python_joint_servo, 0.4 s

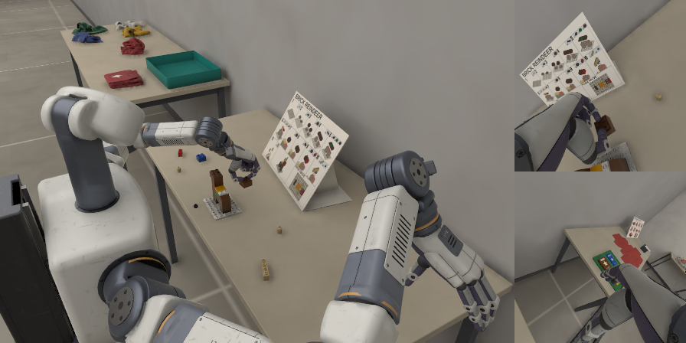R joints 134 65 -109 103 -106 111 -90, 498 -439 328, 0 0 -100, 42 -91 0, 96, tips 15 -12 123, 21 106 124, 4 106 125, -13 107 122, -28 104 102. L joints 59 71 -53 124 57 -78 52, 507 303 131, 1 0 -100, -100 -3 -1, 8, tips 18 -30 106, 18 -61 108, 7 -45 63, -10 -42 56, -22 -42 51. Torso joints 597. Base. Camera 25 -700 853, 39 75 -53, 88 -48 -2
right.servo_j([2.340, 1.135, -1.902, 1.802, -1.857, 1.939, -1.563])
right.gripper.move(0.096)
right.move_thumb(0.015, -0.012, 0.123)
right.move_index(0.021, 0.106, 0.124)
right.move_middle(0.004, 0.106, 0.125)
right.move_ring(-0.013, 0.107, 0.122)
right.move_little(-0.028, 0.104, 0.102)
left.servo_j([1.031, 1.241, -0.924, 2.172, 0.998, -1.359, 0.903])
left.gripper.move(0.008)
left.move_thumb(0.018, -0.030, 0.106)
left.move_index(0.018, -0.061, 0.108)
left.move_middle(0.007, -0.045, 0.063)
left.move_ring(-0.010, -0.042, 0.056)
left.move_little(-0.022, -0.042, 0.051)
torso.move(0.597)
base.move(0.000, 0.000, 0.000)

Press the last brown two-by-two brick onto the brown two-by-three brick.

left.servo_j([0.980, 1.582, -0.861, 2.171, 1.291, -1.118, 0.608])
left.gripper.move(0.004)
left.move_thumb(0.017, -0.031, 0.105)
left.move_index(0.019, -0.057, 0.105)
left.move_middle(0.007, -0.044, 0.064)
left.move_ring(-0.010, -0.042, 0.057)
left.move_little(-0.021, -0.042, 0.052)
